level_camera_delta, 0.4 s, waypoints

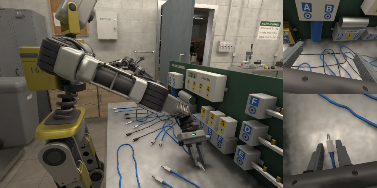R 238 427 480, 19 74 -64, -96 0 -28, 26. L 69 191 1019, 82 56 -10, -12 0 -99, 110. Base. Camera 445, 0 29 96, 100 -1 0

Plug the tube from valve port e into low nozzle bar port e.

R501502500500500500500 L500500500 B500500500
